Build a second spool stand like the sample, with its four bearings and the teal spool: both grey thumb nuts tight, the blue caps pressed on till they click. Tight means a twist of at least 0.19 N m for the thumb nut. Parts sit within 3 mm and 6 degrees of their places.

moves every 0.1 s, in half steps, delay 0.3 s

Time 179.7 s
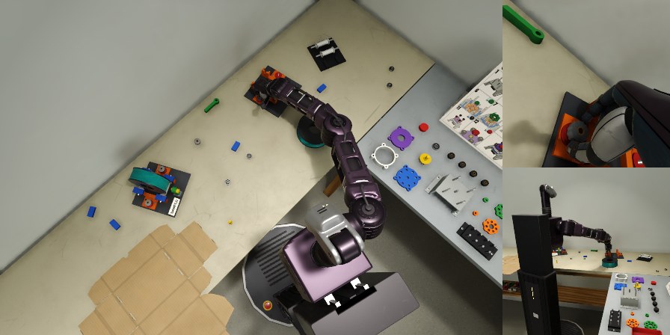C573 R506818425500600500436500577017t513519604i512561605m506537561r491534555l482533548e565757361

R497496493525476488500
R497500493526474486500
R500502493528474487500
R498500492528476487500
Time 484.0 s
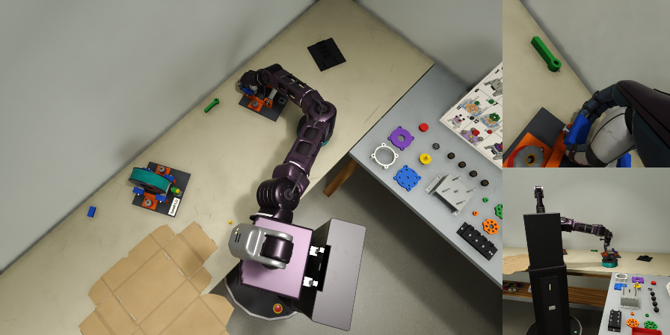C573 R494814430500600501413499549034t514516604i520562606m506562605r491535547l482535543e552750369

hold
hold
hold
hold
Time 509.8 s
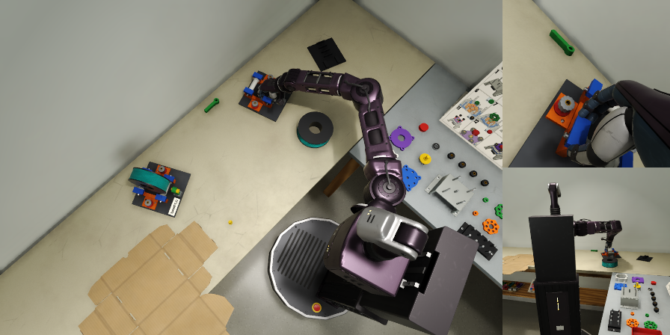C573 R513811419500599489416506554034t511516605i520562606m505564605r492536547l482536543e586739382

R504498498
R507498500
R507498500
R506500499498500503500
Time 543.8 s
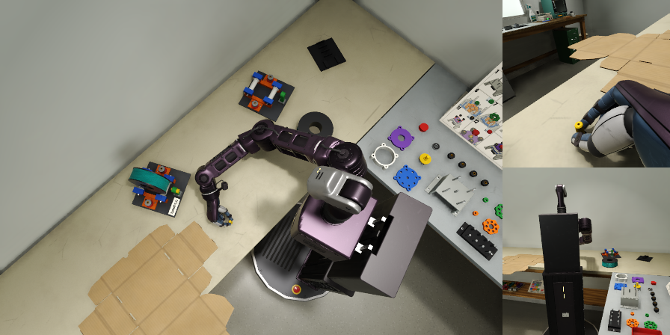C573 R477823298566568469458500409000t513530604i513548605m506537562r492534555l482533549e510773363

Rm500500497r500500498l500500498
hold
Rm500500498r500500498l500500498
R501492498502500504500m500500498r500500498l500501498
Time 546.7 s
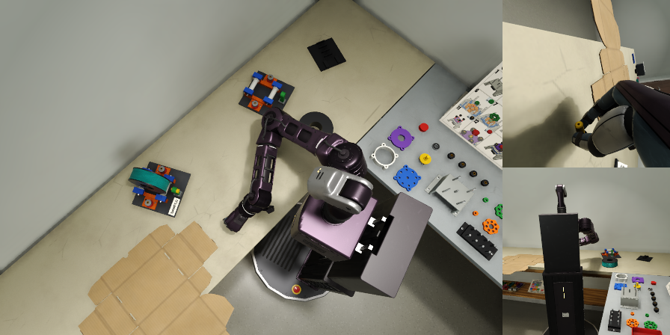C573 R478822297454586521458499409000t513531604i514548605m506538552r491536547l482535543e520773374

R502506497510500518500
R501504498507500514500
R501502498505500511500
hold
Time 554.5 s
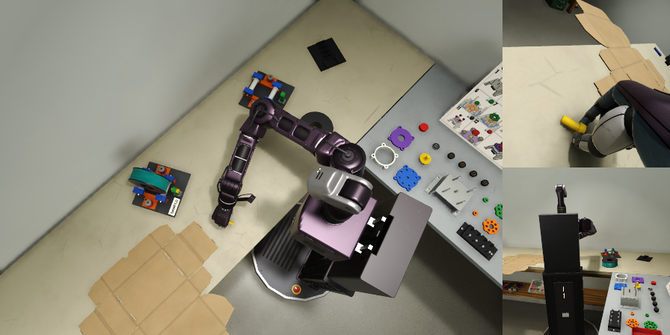C573 R475825299500600500461500408002t513530604i513552605m506537559r491534553l482533548e510755375

R501490498500498500500m500500498r500500498l500500498
R502470497i503484494m500500498r500500498
R499452497
R499444497
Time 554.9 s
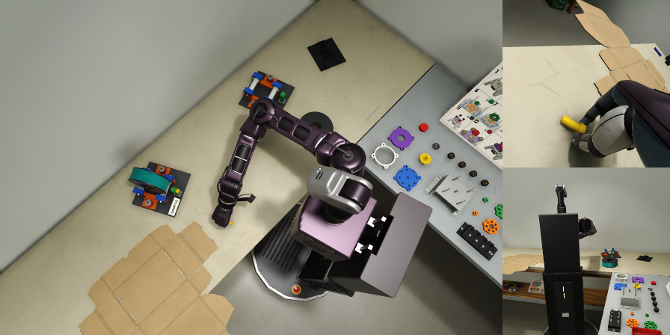C573 R475825299500600500461500408002t513530604i513551605m505537556r492534551l482533545e510755375

R501456498m500501498r500501499l500501499
R501478498
hold
R501500498
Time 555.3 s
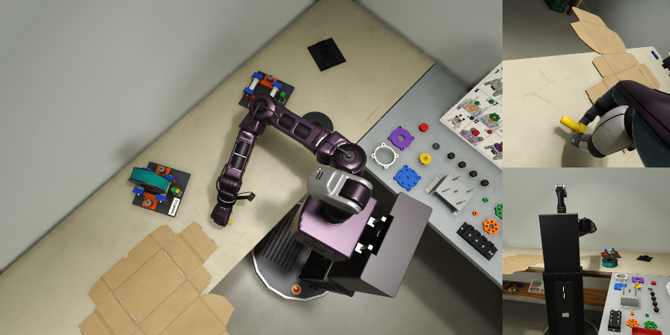C573 R475816298500600500462500407002t513530604i514551605m506537554r492533549l482533544e509749376

Rr500501499l500501499
R501494498e499490502
R499472497e496474502
R499444497e499458509
R499420497e499442509
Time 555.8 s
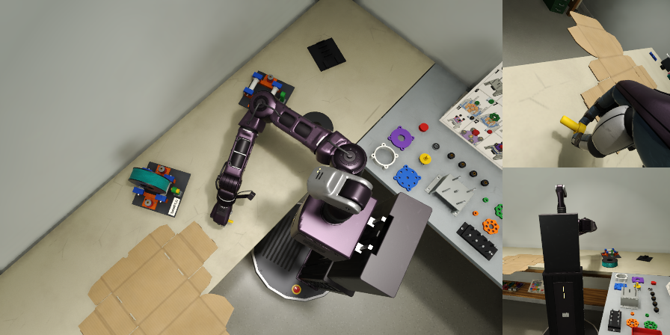C573 R475813298500600500462500407003t513530604i514551605m506538552r492534548l482534543e509748377

R501404498r499501499
R501398498
R499398497
R501404496
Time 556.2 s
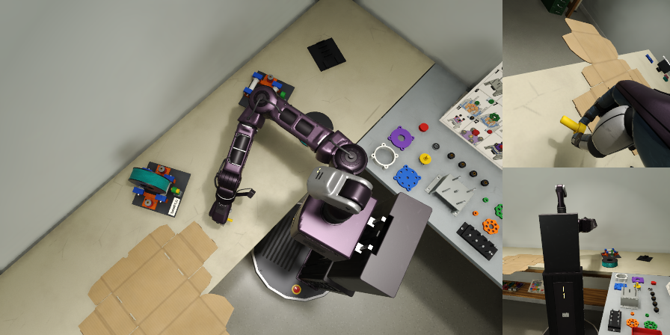C573 R475803298500600500462500407003t513530604i514551605m506538552r492535547l482535542e509740378

R501410498
R501422498
R499432497
R499444497e507466497
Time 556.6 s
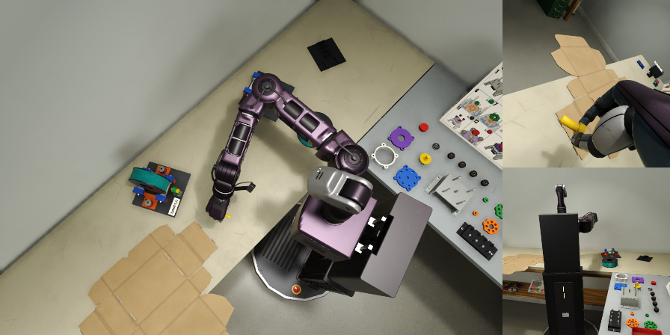C573 R475785299500600500462500407003t513530604i514551605m506538552r491536547l482535542e510726379

R499456497e506474499
R501476496e503486499
R501492498e502496501
Re502498501
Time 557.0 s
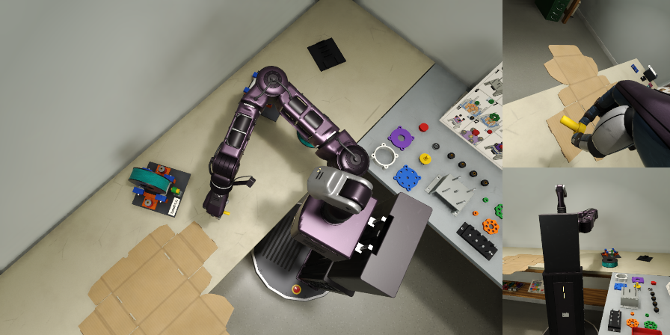C573 R475768299500600500462500407003t513530604i514551605m506538552r491536547l482535542e512718379

hold
Rt503517494
hold
R501500496
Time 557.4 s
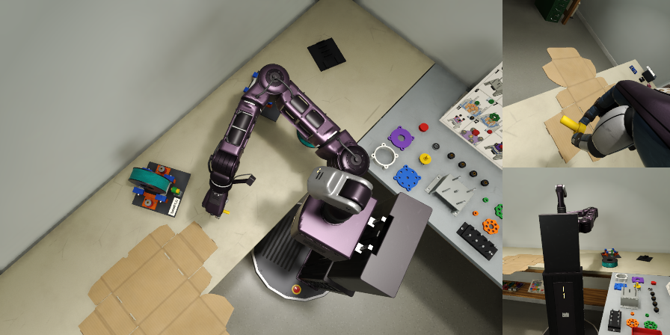C573 R475764299500600500462500407003t513530604i514551605m506538552r491536547l482535542e512716379

hold
hold
R499500497
hold
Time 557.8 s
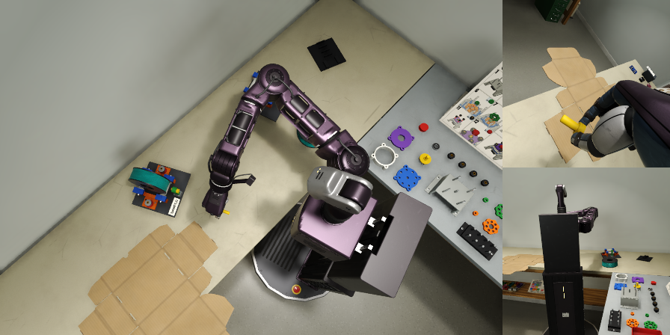C573 R475764299500600500462500407003t514530604i514551605m506538552r491536547l482535542e512716379

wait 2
B498507495
B495519487
B492533478
B490543471
B488553465
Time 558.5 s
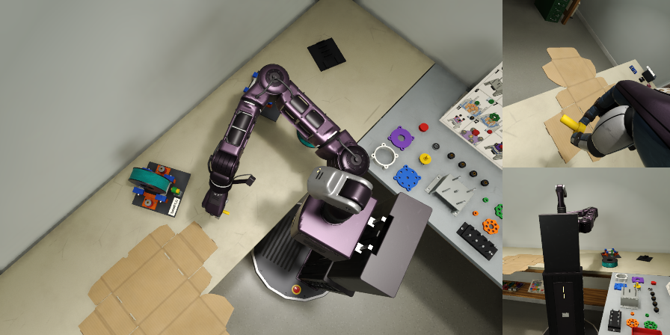C573 R475765299500600500462500408003t514530604i514551605m506538552r491536547l482535542e512716378

B487558461
B487561459
B487560459
B488556461
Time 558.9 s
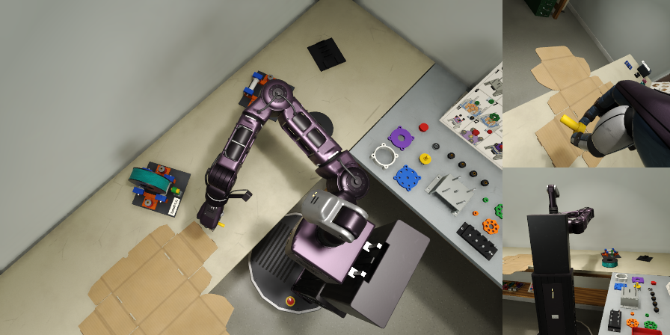C573 R471765288500600500454500411003t514530604i514551605m506538552r491536547l482535542e514716365

B489549467
B491539474
B493527482
B497513490
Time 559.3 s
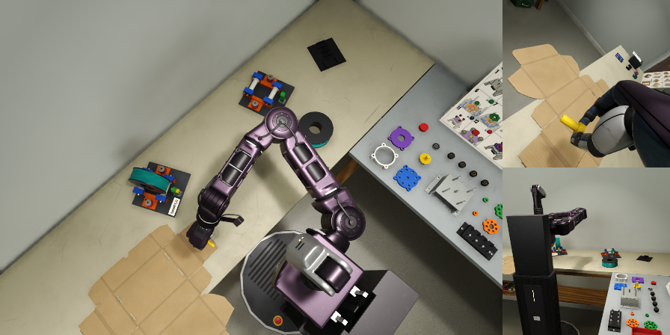C573 R463765274500600501444500417003t514530604i514551605m506538552r491536547l482535542e517716345

R504500505
hold
hold
hold
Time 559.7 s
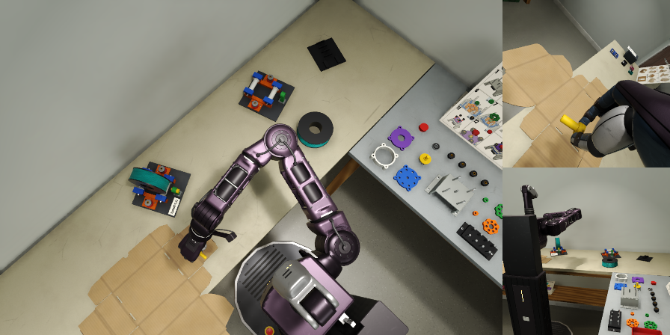C573 R459765267500600501439501421003t514530604i514551605m506538552r491536547l482535542e517716336

hold
hold
hold
R505506522500510500500
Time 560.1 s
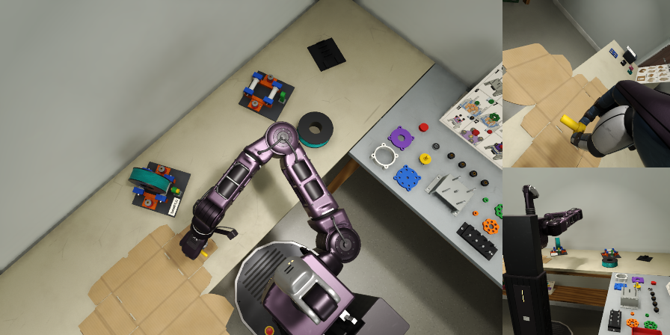C573 R460765268500600500439500421003t514530604i514551605m506538552r491536547l482535542e517716336

R511512545500522500500
R515518565500532500500
R516520573500536500500
R516522578500538500500
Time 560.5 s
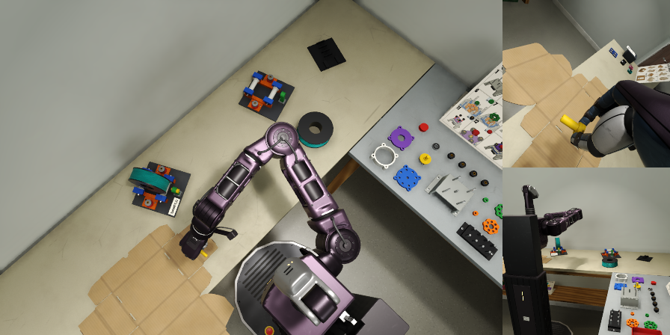C573 R460765269500600500437500422003t514530604i514551605m506538552r491536547l482535542e518716337

R518522579500540500500
R518522579501540498500e563502517
R516522578503540499500
R516520578502540501500
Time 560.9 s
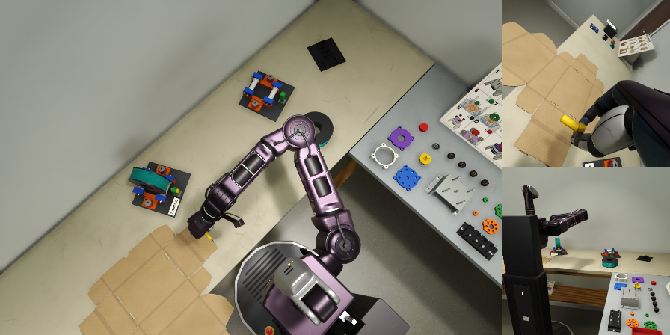C573 R463769284500600500420500440003t514530604i514551605m506538552r491536547l482535542e531718343

R518520579500538500500
R516522580501538498500
R515522579503540499500
R516522578502540501500
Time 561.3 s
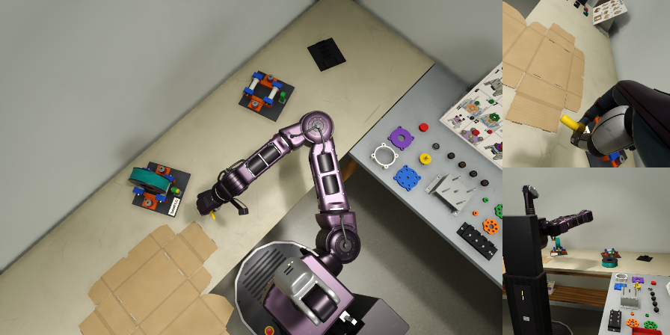C573 R466773299500600500408500462003t514530604i514551605m506538552r491536547l482535542e544720346

R516522578500538500500
R518522579501538498500
R516520578503538499500
R515520579502540501500e527506499
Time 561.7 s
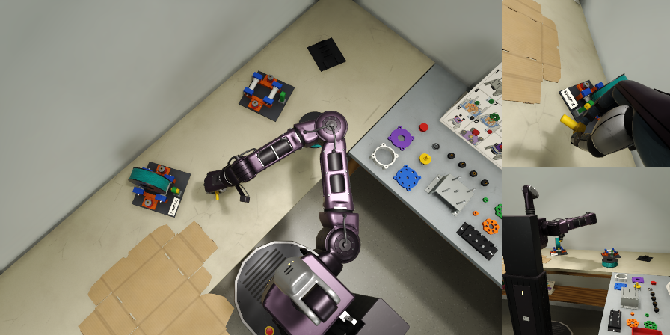C573 R470778318500600500400500493003t514530604i514551605m506538552r491536547l482535542e554724347

R516522578500540500500
R518520579500538500500
R518520579502538501500
R521520576503540499500
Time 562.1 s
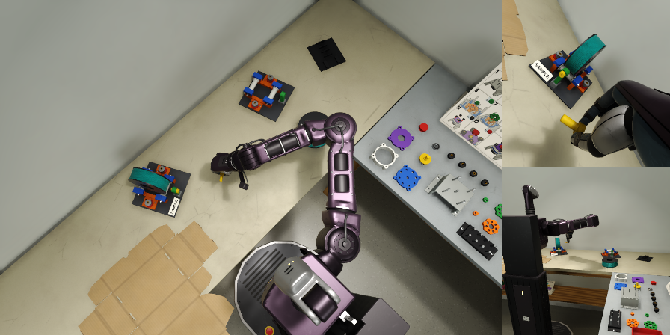C573 R473783333500600500401500517003t514530604i514551605m506538552r491536547l482535542e560727348

R526518573501540498500
R534514565500538500500
R541510561502538501500
R551508557502540501500
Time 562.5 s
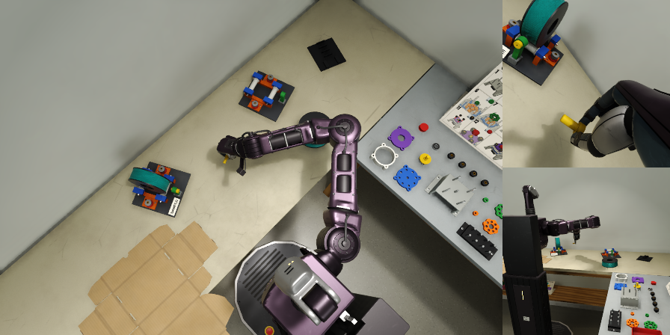C573 R477788352500600500412500547003t514530604i514551605m506538552r491536547l482535542e564730347

R559506553501540498500e533500493
R561504550501538498500e533500493
R561504550502538501500e534502492
R561506550500540500500e532504492
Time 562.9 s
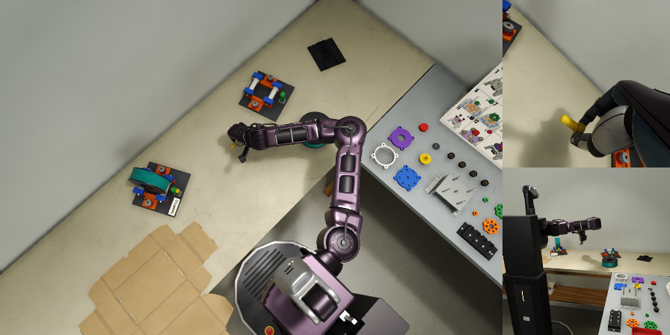C573 R484790364500600500426500567003t514530604i514551605m506538552r491536547l482535542e569732347

R562504551500540500500e527502492
R561504550501538498500
R561504550501538498500
R561504550500538500500
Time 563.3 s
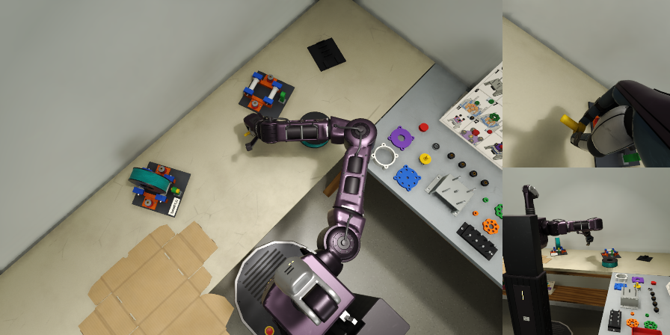C573 R499792377499600500450500587003t514530604i514551605m506538552r491536547l482535542e576732345

R561504550500540500500
R561506550501540498500
R561506550501538498500
R561504550502538501500
